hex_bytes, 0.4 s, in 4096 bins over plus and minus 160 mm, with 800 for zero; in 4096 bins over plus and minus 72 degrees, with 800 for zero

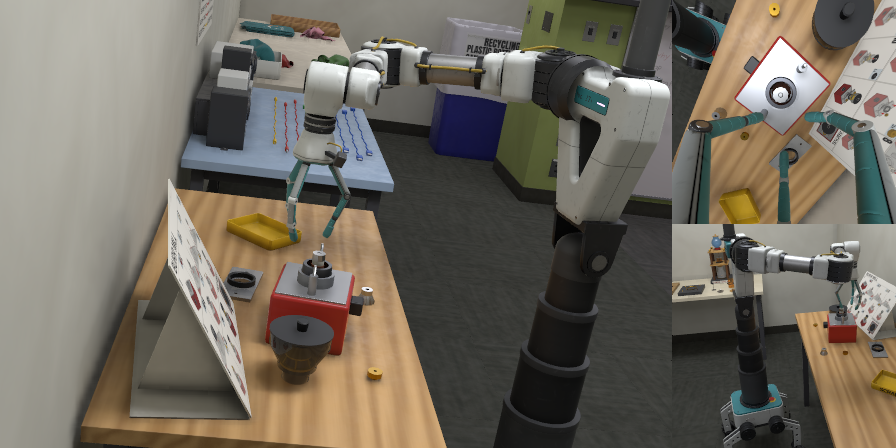R 19 572 1564, 0 100 1, -100 0 -8, 72, tips 0 -42 200, 37 21 199, -37 21 199. Base. Camera 772, 5 33 94, 99 -14 0

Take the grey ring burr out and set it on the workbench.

9077138497FA7F888A95D800800800800800800800800800800800800
